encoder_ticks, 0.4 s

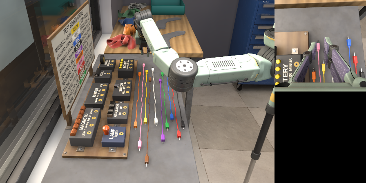R joints -18 86 72 91 83 78 21, 717 -363 93, -2 -53 -85, -100 4 -1, 18. Torso joints 606. Base. Camera 697 854 594, 5 -85 -52, -100 -4 -2
1842,3024,2862,3080,2994,2938,2283,18,606,0,0,2048

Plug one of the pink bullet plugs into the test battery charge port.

1827,2987,2894,3096,3030,2895,2267,18,606,0,0,2048
